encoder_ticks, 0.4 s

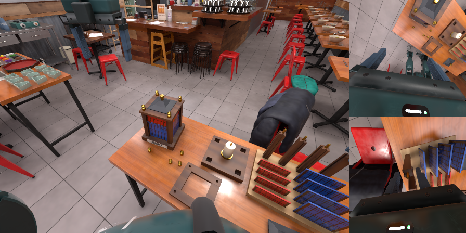R joints 90 61 -105 54 -81 77 -75, 503 -553 207, 0 -1 -100, -92 39 0, 42. L joints 138 40 -121 82 124 -99 34, 476 263 510, 0 0 -100, 0 -100 0, 110. Torso joints 469. Base. Camera 112 14 644, 74 13 -66, 17 -99 0
3069,2747,849,2668,1124,2926,1193,42,3617,2505,677,2977,3458,924,2440,110,469,0,0,2048

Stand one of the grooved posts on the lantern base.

3004,2714,831,2619,1159,2855,1170,42,3615,2507,675,2983,3456,929,2441,110,472,0,0,2048
